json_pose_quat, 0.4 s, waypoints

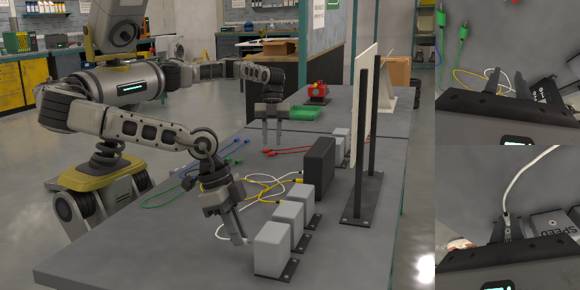R 617 -220 49, 34 7 -94, -19 98 0, 12. L 402 310 88, 14 -31 -94, 91 41 0, 31. Base. Camera 1070 -899 491, -57 77 -29, 81 58 -4
{"right": {"position": [0.617, -0.220, 0.049], "rotation": [0.174, -0.094, 0.980, 0.017], "gripper": 0.012}, "left": {"position": [0.402, 0.310, 0.088], "rotation": [0.146, 0.537, 0.826, -0.095], "gripper": 0.031}, "base": [0.000, 0.000, 0.000]}

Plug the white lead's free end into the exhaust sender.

{"right": {"position": [0.621, -0.225, 0.049], "gripper": 0.000}, "left": {"position": [0.403, 0.310, 0.088], "rotation": [0.146, 0.536, 0.826, -0.095]}}
